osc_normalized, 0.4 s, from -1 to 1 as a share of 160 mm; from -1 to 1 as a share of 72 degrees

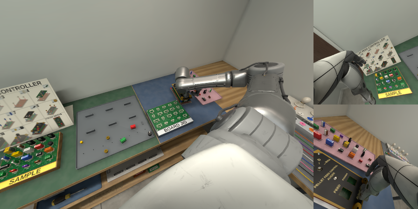R 420 -617 60, 0 0 -100, -42 -91 0, 15, tips 16 28 122, 18 72 123, 7 47 79, -11 44 70. L 579 344 417, 0 0 -100, -100 0 0, 104, tips 9 10 133, 25 -112 135, 6 -113 135, -11 -113 131. Base. Head -39 48. Camera 115 -51 639, 51 -42 -75, -63 -77 0

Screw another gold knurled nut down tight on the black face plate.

[-0.001, 0.000, 0.174, 0.000, 0.000, 0.000, 0.72, 0.000, 0.000, 0.000, 0.000, 0.000, 0.000, 0.000, 0.000, 0.000, 0.000, 0.000, 0.000, 0.000, 0.000, 0.000, 0.000, 0.000, 0.000, -1.00, 0.000, 0.000, 0.000, 0.000, 0.000, 0.000, 0.000, 0.000, 0.000, 0.000, 0.000, 0.000, 0.000, 0.000, 0.000, 0.000, 0.000]
